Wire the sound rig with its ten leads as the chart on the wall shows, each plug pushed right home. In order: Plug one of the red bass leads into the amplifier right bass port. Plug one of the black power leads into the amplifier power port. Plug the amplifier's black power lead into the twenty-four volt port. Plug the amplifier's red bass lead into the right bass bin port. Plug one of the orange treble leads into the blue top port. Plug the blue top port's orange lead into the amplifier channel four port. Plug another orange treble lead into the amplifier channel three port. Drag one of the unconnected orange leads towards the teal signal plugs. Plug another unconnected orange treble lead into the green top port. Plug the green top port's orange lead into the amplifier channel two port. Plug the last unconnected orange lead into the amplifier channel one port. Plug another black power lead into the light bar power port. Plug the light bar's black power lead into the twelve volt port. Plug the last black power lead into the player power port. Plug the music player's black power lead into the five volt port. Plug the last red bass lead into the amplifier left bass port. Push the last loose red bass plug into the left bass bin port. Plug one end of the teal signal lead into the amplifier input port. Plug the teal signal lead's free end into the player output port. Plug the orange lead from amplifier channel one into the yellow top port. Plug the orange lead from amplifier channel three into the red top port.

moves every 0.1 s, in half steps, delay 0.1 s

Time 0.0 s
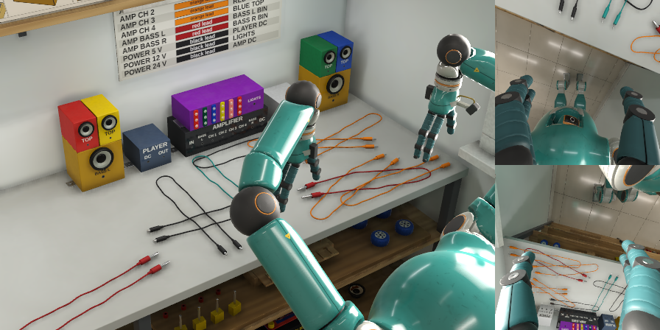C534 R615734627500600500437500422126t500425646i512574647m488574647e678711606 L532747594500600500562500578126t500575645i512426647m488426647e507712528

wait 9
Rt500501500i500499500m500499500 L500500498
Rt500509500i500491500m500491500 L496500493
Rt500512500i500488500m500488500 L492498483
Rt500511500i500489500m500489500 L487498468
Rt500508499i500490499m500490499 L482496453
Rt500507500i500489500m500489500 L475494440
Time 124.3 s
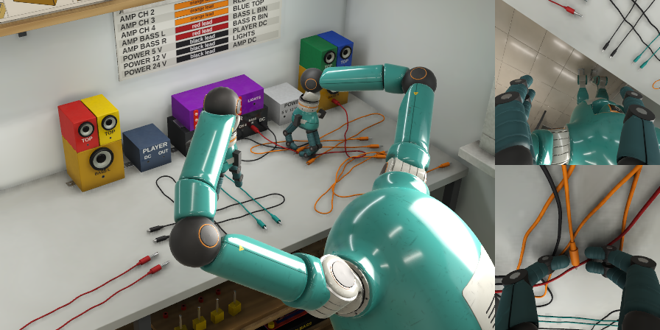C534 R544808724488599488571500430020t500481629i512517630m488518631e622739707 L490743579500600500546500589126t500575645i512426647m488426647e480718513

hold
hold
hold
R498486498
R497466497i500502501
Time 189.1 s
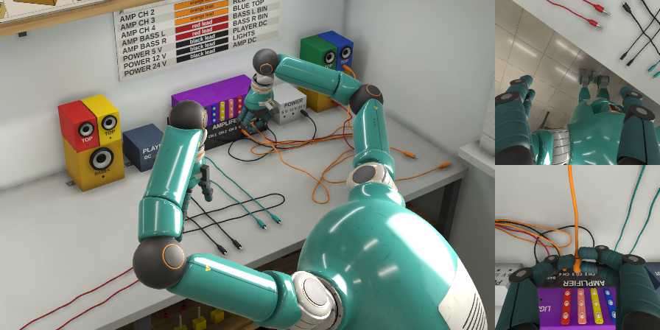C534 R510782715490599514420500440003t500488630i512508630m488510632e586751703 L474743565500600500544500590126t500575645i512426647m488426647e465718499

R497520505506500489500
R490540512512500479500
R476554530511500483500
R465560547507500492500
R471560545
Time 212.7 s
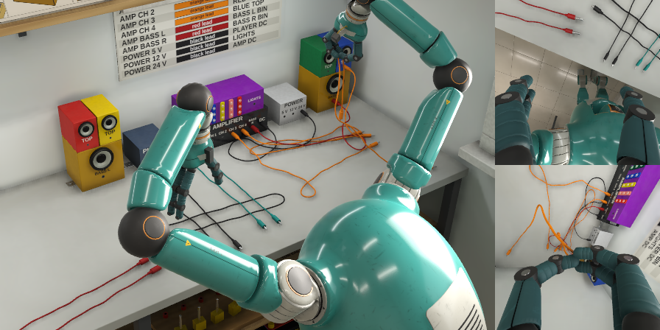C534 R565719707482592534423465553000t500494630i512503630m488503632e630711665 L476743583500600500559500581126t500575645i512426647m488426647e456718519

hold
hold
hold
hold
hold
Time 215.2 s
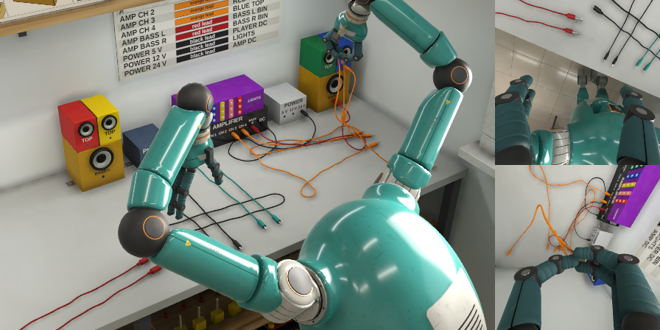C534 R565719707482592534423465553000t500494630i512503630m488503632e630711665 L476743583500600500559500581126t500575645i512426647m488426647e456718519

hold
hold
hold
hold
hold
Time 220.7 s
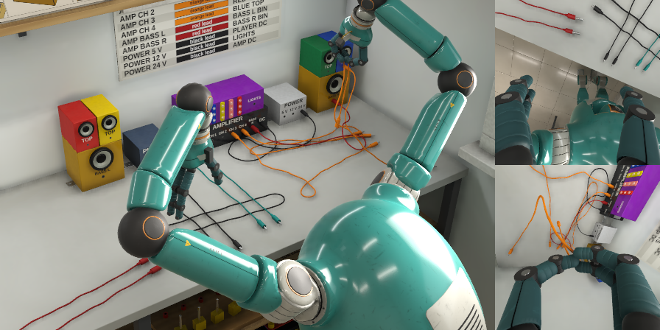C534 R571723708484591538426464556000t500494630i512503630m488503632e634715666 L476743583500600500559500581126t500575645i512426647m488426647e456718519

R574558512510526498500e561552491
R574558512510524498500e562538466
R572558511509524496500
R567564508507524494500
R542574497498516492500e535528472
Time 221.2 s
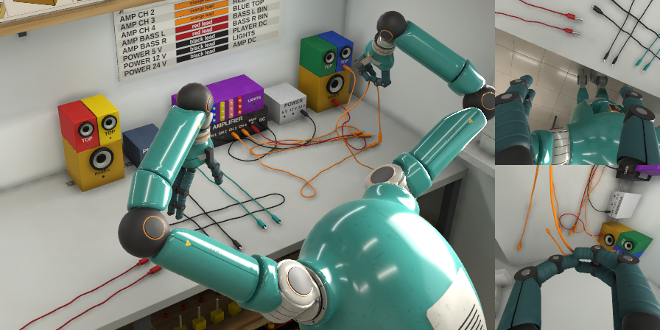C534 R592741712498587549440459569000t500494630i512503630m488503632e653729658 L476743582500600500559500581126t500575645i512426647m488426647e456718519

R512580487490506492500e517530502
R479578478484498491500e498516521
R457572471479490490500e483502532
R445568465477488489500e472496541
R443566465477486489500e466490540
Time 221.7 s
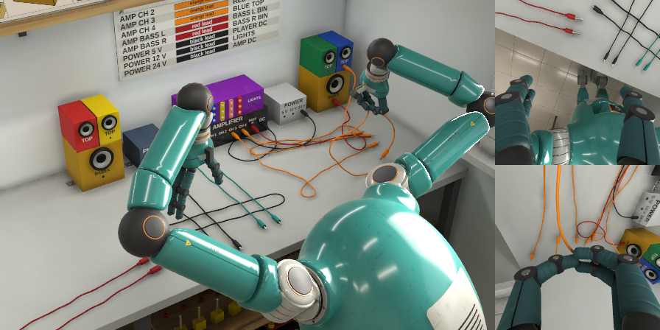C534 R588760706504592538436473572000t500494630i512503630m488503632e654732661 L476743583500600500559500581126t500575645i512426647m488426647e456717519

R443566465477486491500
R446568467479488490500
R448568466482490492500
R448570466484492493500
R450572466487494495500
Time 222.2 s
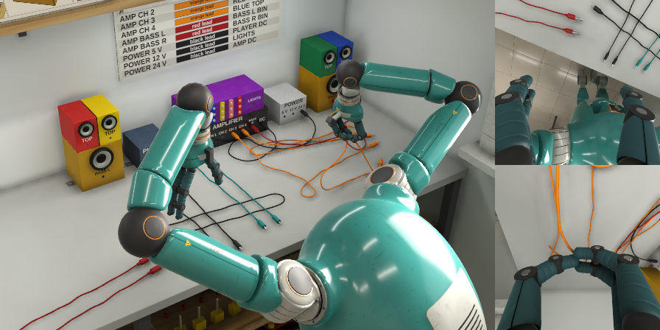C534 R573779696510597521427493568000t500494630i512503630m488503632e643732674 L476743583500600500559500581126t500575645i512426647m488426647e456718519

R452572467491496496500
R454574467494498499500m500493496
R456574469494500501500
R461564474
R469550478498500500500
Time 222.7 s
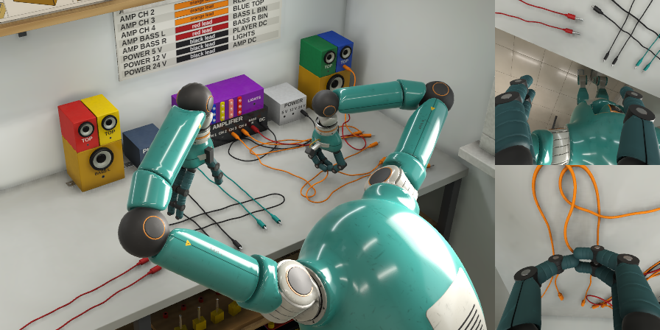C534 R561799687512598514425500566000t500493630i512503630m488503632e629740689 L476743583500600500559500581126t500575645i512426647m488426647e456718519

R480534484498500500500
R490520490i500496498
R495510495t500503496i500501499m500498497
Rt500494498i500509500m500508498
Rt500488500i500514501m500514499
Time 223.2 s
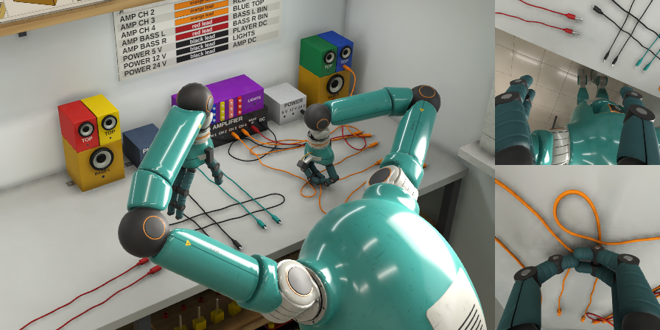C534 R556806684512598513425500567000t500493630i512503629m488503631e623746694 L476743583500600500559500581126t500575645i512426647m488426647e456718519

Rt500487501i500515501m500515500
Rt500492501i500509501m500510501
hold
hold
hold
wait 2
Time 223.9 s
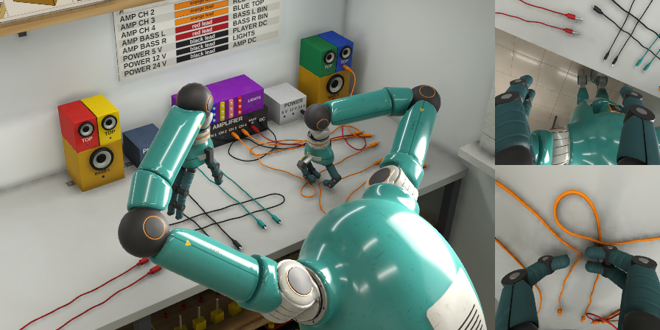C534 R556806684512598513425500567020t500481630i512518630m488518631e623746694 L476743583500600500559500581126t500575645i512426647m488426647e456718519

hold
R500496500
R498482500500500502500
R496462499503500503500
R494444499505500505500
R491436498505500505500
R491440498505500505500
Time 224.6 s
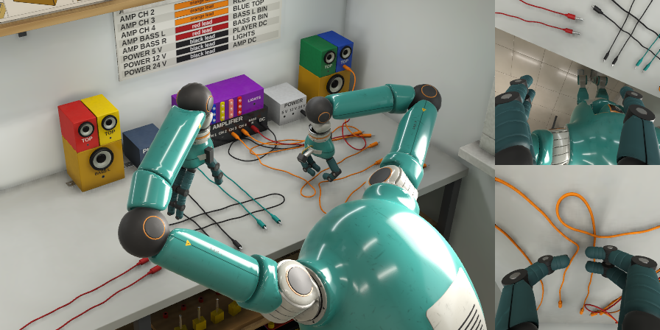C534 R555798684509598515425497566020t500481630i512518630m488518631e623745694 L476743583500600500559500581126t500575645i512426647m488426647e456718519

R494452499505500505500
R496468501
R498480500502500502500
hold
hold
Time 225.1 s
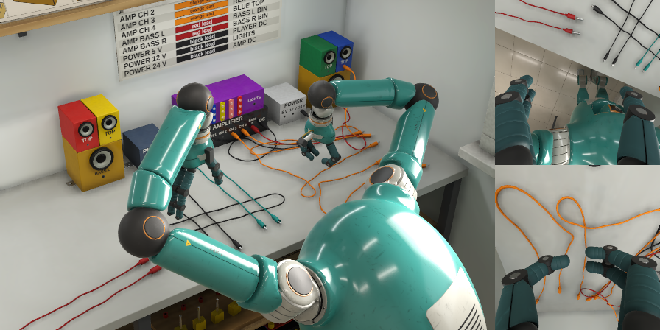C534 R554787684505598518426492566020t500481630i512518630m488518631e621744694 L476743583500600500559500581126t500575645i512426647m488426647e456718519

hold
R515500521498508498500
R531502548498516498500
R546502570498524498500
R555502582498528498500e555466453
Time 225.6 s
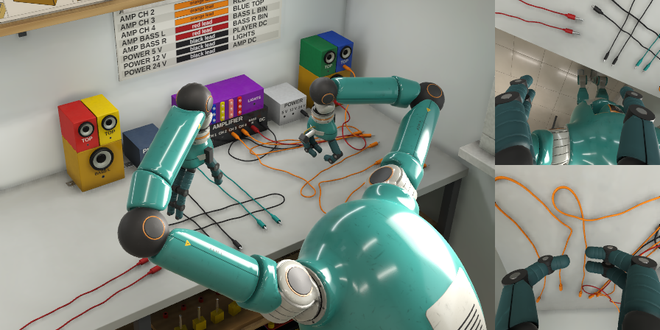C534 R557787689507598517430493571020t500481630i512518630m488518631e626741691 L476743583500600500559500581126t500575645i512426647m488426647e456718519

R560502589498530498500e546476459
R561502591498530498500
R561502591500530498500
R559502592500530498500
R559502592498530498500
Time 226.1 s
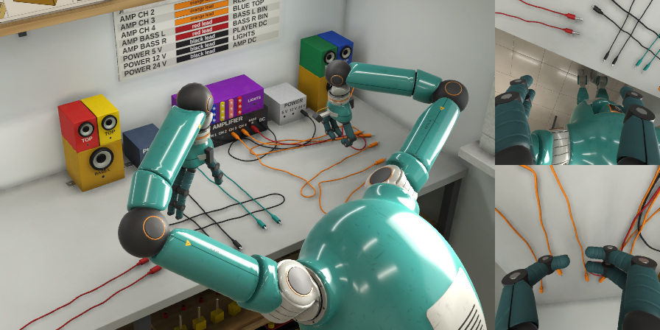C534 R573787713513598512452496587020t500481630i512518630m488518631e637735681 L476743583500600500559500581126t500575645i512426647m488426647e456718519

R558502590498530498500
R560502589498530498500
R558502588498528498500
R550502579500524498500
R540502563500520498500
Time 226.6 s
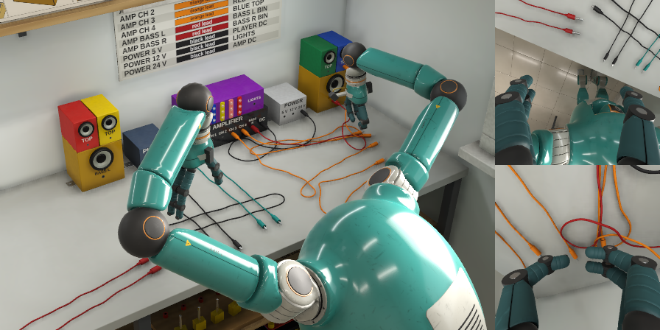C534 R590788737516599504478500598020t500481630i512518630m488518631e635736683 L476743583500600500559500581126t500575645i512426647m488426647e456718519

R527502541500514500500
R516502525500508500500
hold
hold
hold
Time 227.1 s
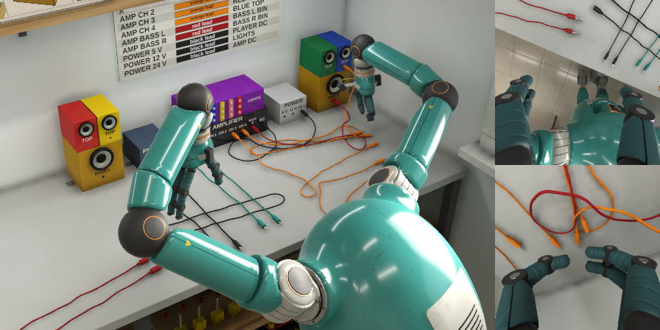C534 R597789747517599501490501599020t500481630i512518630m488518631e632739687 L476743583500600500559500581126t500575645i512426647m488426647e456718519

R500500500
R502504502500502500500
R509526502502508500500
R515550503502514500500
R519560502500516500500
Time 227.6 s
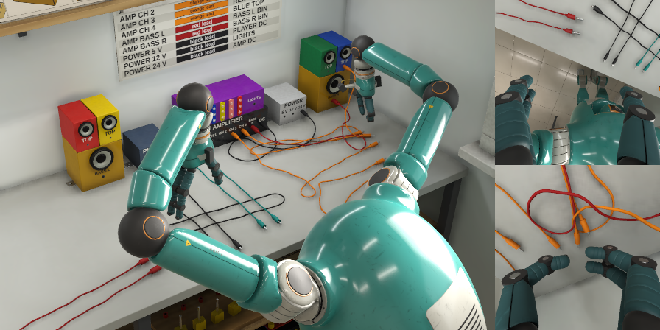C534 R598792748518598501493500600020t500481630i512518630m488518631e632738686 L476743583500600500559500581126t500575645i512426647m488426647e456718519

R521560502500516502500
R513552501500510502500
R504542501500504500500
R498532500
R498520500
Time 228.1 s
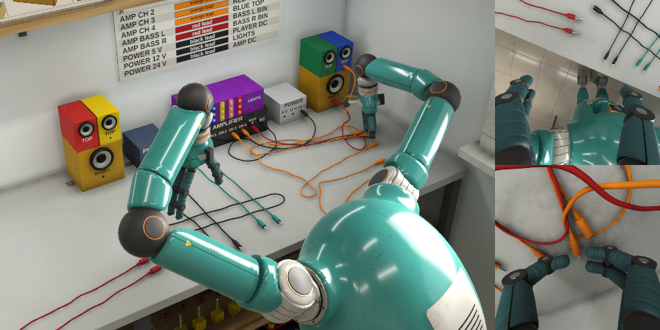C534 R602805748517598500503500600020t500481630i512518630m488518631e633738686 L476743583500600500559500581126t500575645i512426647m488426647e456718519

R500510498
hold
Ri500500501
Rt500505500i500497501m500496500
Ri500496501m500495500
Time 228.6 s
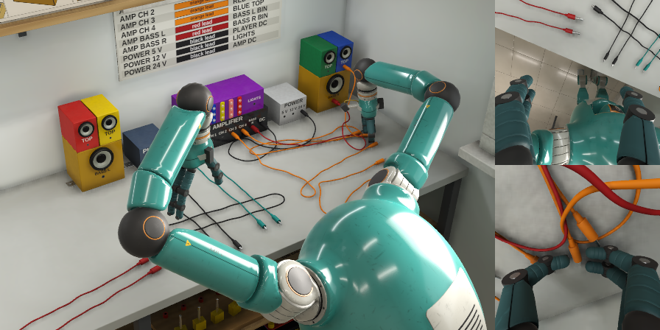C534 R602808748517598500503499600020t500481630i512519630m488518631e633738686 L476743583500600500559500581126t500575645i512426647m488426647e456718519

Rt500505500i500496501m500495500
Rt500503500i500496501m500495500
Rt500503500i500496501m500495500
Rt500503500i500496501m500495500
Rt500503500i500496501m500495500
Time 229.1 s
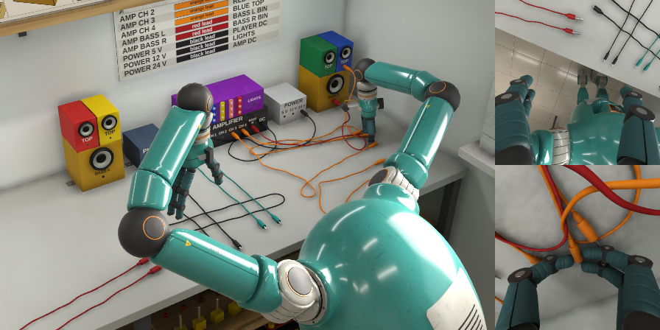C534 R602808748517599500503499600009t500487630i512514630m488512631e633738686 L476743583500600500559500581126t500575645i512426647m488426647e456718519

Rt500498500i500496501m500501500
Rt500501499i500499500m500498499
Rt500503497i500498499m500497498
Rt500506496i500498498m500495497
hold
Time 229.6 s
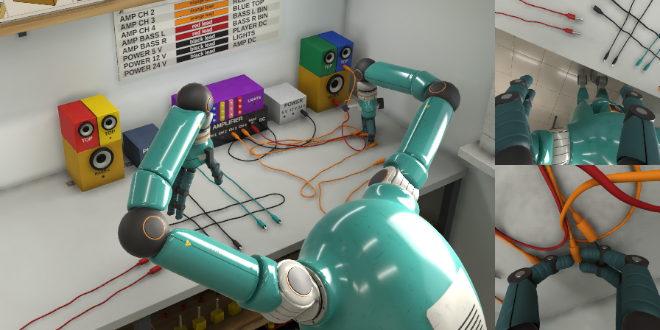C534 R602808748517599500503500600006t500487630i512512630m488509631e633738686 L476743583500600500559500581126t500575645i512426647m488426647e456718519

R500502500t500505497i500496499
Rt500505498
R502502502500498500500
R514500507500492500500
R528500514500484500500
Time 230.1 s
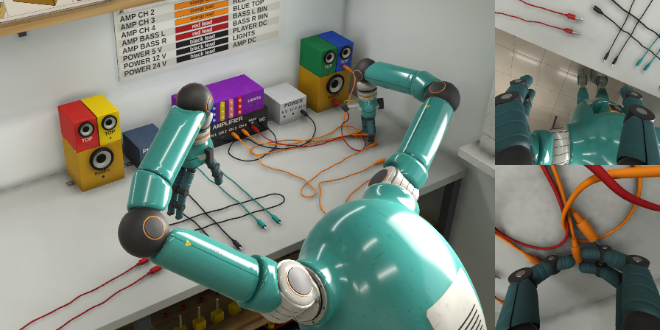C534 R602808748517599500502500600004t500489629i512512629m488509630e633738686 L476743583500600500559500581126t500575645i512426647m488426647e456718519

R532498517500480500500
R531498520500480500500
R529498522502482500500
R529498522502480500500
R529500522500480500500
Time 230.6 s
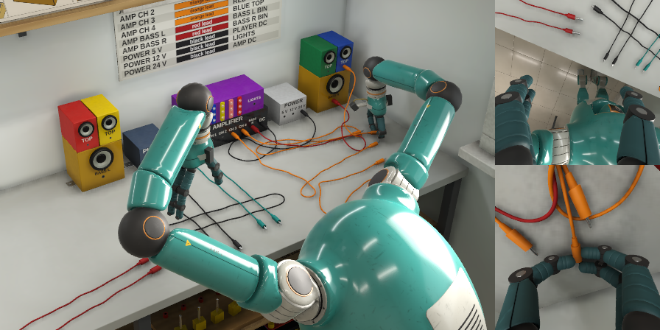C534 R610808753517599503484499599004t500489629i512512630m488509630e634738685 L476743583500600500559500581126t500575645i512426647m488426647e456718519

R526500523500482500500t500503499i500496498m500497499
R516500515t500501499i500499499m500499499
Rt500499500i500501500m500501500
Rt500498500i500502500m500502500
R500500498500498500500t500497500i500503500m500504500
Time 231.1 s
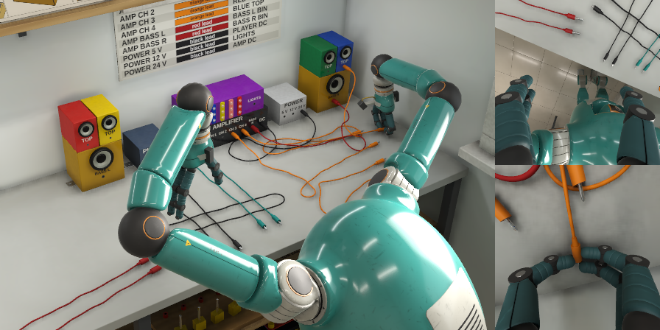C534 R615808757516599505474500597006t500488629i512513631m488509630e633738685 L476743583500600500559500581126t500575645i512426647m488426647e456718519

Rt500496500i500504500m500505500
Rt500495500i500504500m500507500
Rt500496500
Rt500497500
hold
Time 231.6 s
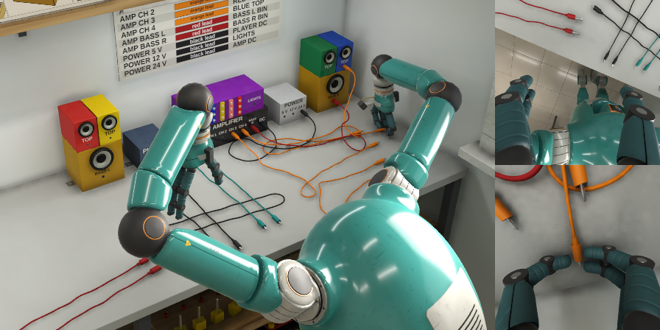C534 R615808757516599505473500596018t500482629i512517631m488517630e633738685 L476743583500600500559500581126t500575645i512426647m488426647e456718519

Rm500501500
hold
R500498500
R500486500
R498472500500498500500
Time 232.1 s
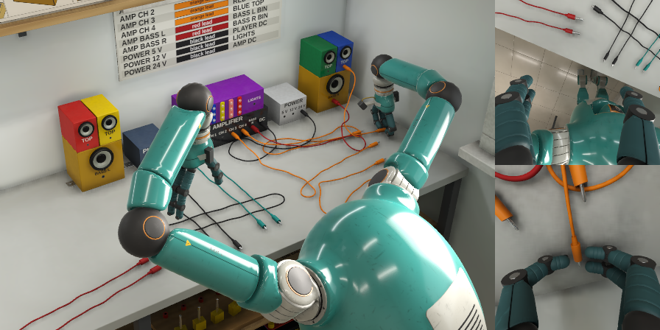C534 R615807757516599505473500596020t500481629i512518631m488518631e633738685 L476743583500600500559500581126t500575645i512426647m488426647e456718519

R491458496502490500500e509498494
R484452491502480498500
R484456491500478498500
R484466491500480500500
R489476494500486500500
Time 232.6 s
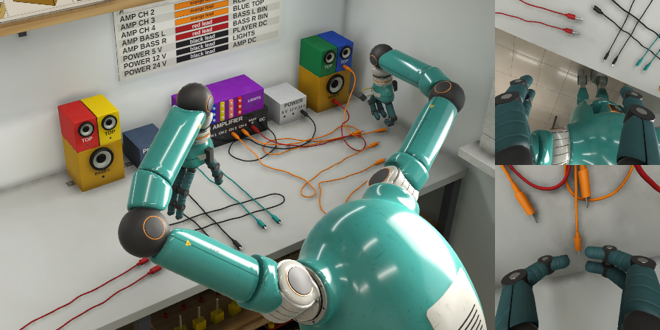C534 R612797756516598507462500593020t500481629i512518631m488518631e635737684 L476743582500600500559500581126t500575645i512426647m488426647e456718519

R495486497500492500500
R496494499
hold
R500500500
hold
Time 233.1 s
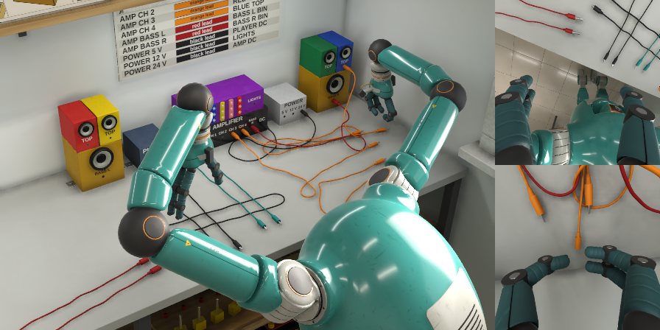C534 R610793755515598509455499589020t500481629i512518631m488518631e635736683 L476743583500600500559500581126t500575645i512426647m488426647e456718519

R500506500498502500500
R498538502498512500500
R499570504498520500500
R499568504498514500500
R498546502
R500526500500502500500
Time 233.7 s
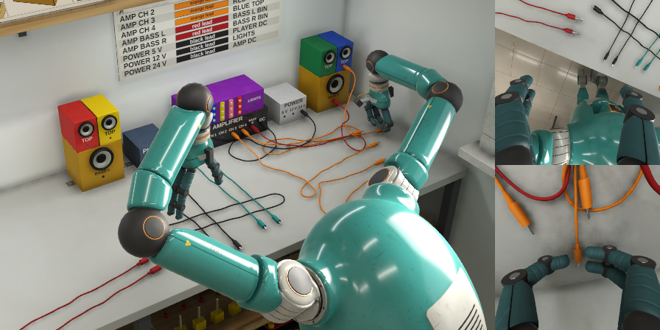C534 R610806756516599505465501594020t500481629i512518631m488518631e634739685 L476743583500600500559500581126t500575645i512426647m488426647e456718519

R500516498
hold
hold
hold
Rt500505500i500496501m500495500
hold
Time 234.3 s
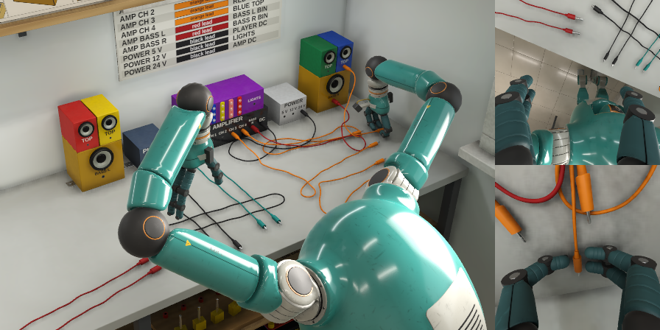C534 R610808756516599506465500594019t500481629i512517629m488518631e634739685 L476743583500600500559500581126t500575645i512426647m488426647e456718519

R498502498t500505500m500495500
Rt500503500i500496501m500495500
Rt500503500i500496501m500495500
Rt500503500i500496501m500495500
Rt500498500i500496501m500501500
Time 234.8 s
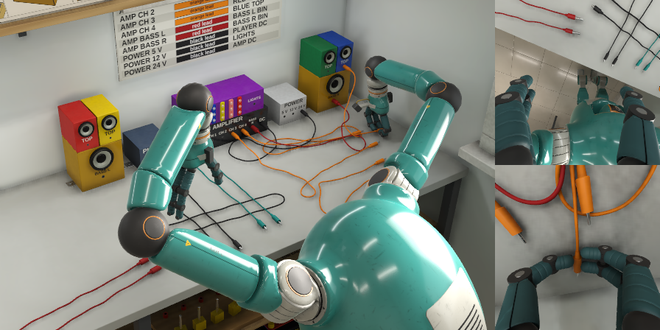C534 R610808755516599506465500594007t500487630i512512630m488511631e633739685 L476743583500600500559500581126t500575645i512426647m488426647e456718519

Ri500496501
Rt500503498i500499500m500497498
Rt500510495i500497498m500492496
Rt500514492i500493495m500488494
Rt500513492i500491495m500488494
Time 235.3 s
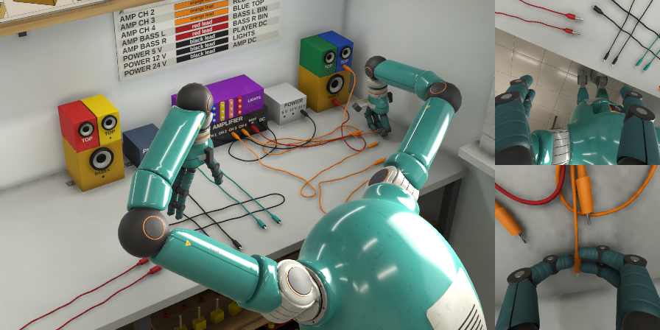C534 R610808755516599506465500594004t500488629i512509629m488510630e633739685 L476743583500600500559500581126t500575645i512426647m488426647e456718519

hold
R500500500
Rt500513492
Rm500487494
hold
hold
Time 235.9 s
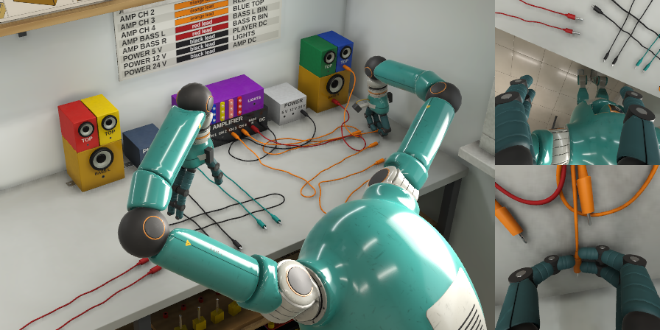C534 R610808755516599505465501594003t500489629i512509629m488510631e633739686 L476743583500600500559500581126t500575645i512426647m488426647e456718519

hold
Ri500490495m500487493
R500486500
R502460500
R500428498500492500500
R495404495500480500500
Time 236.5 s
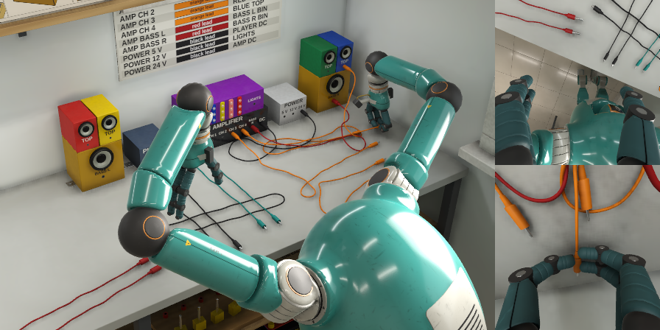C534 R609800755516599506463501593003t500489629i512509630m488510631e634738685 L476743583500600500559500581126t500575645i512426647m488426647e456718519

R490404492502464500500
R483418487502446500500
R478434484500434498500
R478444484500430498500
R478450484500430500500
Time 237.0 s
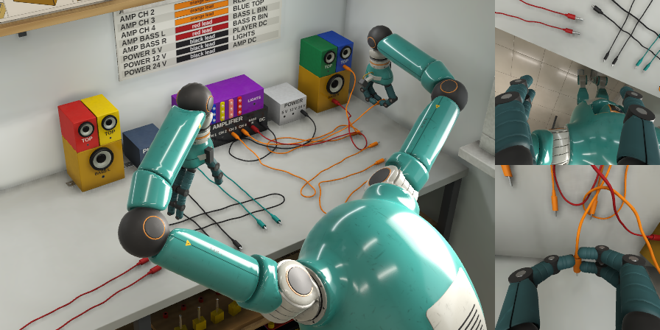C534 R605780752512598512427501568003t500489629i512509630m488510631e636735682 L476743583500600500559500581126t500575645i512426647m488426647e456718519

R478450484502430500500
R478450484502430500500
R478448484500428500500e502506502
R478450484500430500500e499510506
R479450486500430500500
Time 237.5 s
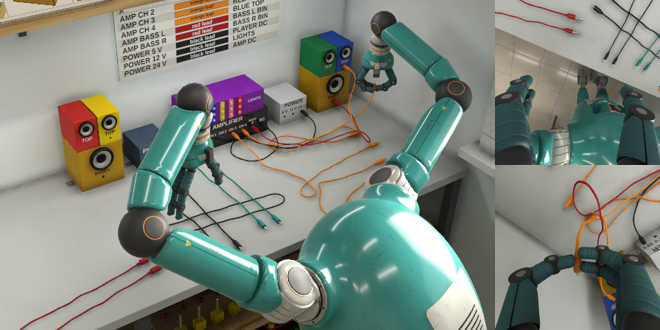C534 R599766748502598517400500508003t500489629i512509630m488510631e638734680 L476743583500600500559500581126t500575645i512426647m488426647e456718519

R481454488500436500500
R483462489500446500500
R488472492502458498500
R493482495502474498500
R495490497500488500500
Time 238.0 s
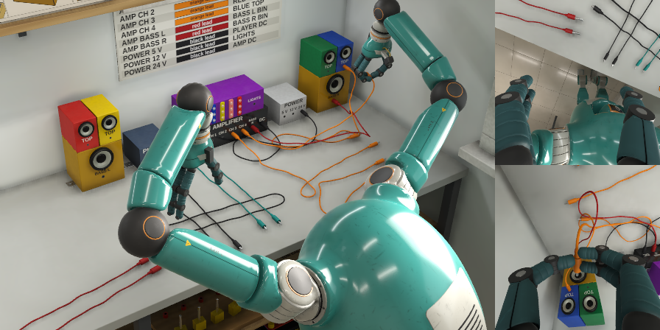C534 R594755746493598517409501459003t500489629i512509630m488510631e636736682 L476743583500600500559500581126t500575645i512426647m488426647e456718519

hold
hold
R500500500500500500500
hold
B499498502
B497493506
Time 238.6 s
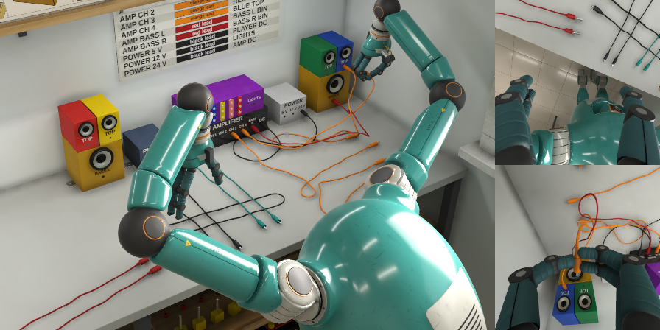C534 R594754745492598516410500456003t500489629i512509630m488510631e635736683 L476743583500600500559500581126t500575645i512426647m488426647e456718519

B494486512
B491479518
B489473523
B487469526
B487467528
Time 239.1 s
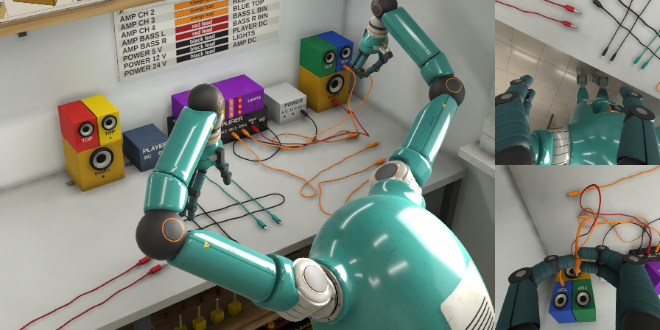C534 R592754751492598516413500451003t500489629i512509630m488510631e636736691 L483743582500600500555500584126t500575645i512426647m488426647e466718517

B487468528
B488470526
B489474522
B492480517
B495487511
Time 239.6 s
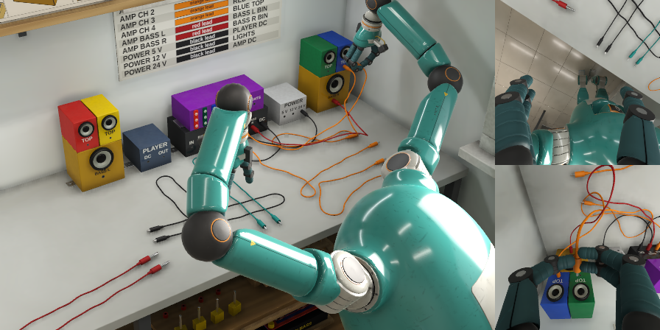C534 R588755761490598515418500443003t500489629i512509630m488510631e638736706 L497743583500600500546500589126t500575645i512426647m488426647e486718517

hold
hold
hold
hold
R502502502
